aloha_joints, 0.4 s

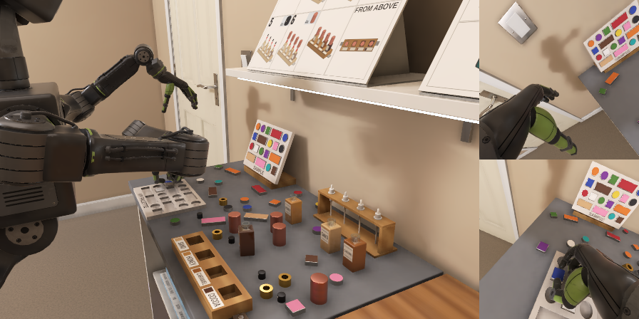R joints 75 -14 -94 91 -140 85 -65, 364 235 13, -8 30 -95, 99 -3 -10, 11, tips 17 28 107, 18 64 108, 6 45 63, -10 43 56, -22 41 51. L joints 55 72 -23 99 72 -89 15, 480 449 215, 1 0 -100, -100 0 -1, 96, tips 15 12 123, 21 -106 124, 4 -106 125, -13 -107 122, -28 -104 102. Torso joints 314. Base. Camera 126 -876 448, 38 87 -31, 91 -42 -4
[0.962, 1.259, -0.396, 1.723, 1.265, -1.546, 0.263, 1.00, 0.015, 0.012, 0.123, 0.021, -0.106, 0.124, 0.004, -0.106, 0.125, -0.013, -0.107, 0.122, -0.028, -0.104, 0.102, 1.308, -0.240, -1.646, 1.587, -2.438, 1.491, -1.131, 0.12, 0.017, 0.028, 0.107, 0.018, 0.064, 0.108, 0.006, 0.045, 0.063, -0.010, 0.043, 0.056, -0.022, 0.041, 0.051, 0.314, 0.000, 0.000, 0.000]

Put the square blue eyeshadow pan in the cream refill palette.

[0.961, 1.258, -0.396, 1.723, 1.265, -1.546, 0.262, 1.00, 0.015, 0.012, 0.123, 0.021, -0.106, 0.124, 0.004, -0.106, 0.125, -0.013, -0.107, 0.122, -0.028, -0.104, 0.102, 1.246, -0.199, -1.670, 1.671, -2.621, 1.488, -1.066, 0.00, 0.018, 0.034, 0.104, 0.019, 0.059, 0.106, 0.006, 0.045, 0.063, -0.010, 0.043, 0.056, -0.021, 0.041, 0.051, 0.315, 0.000, 0.000, 0.000]
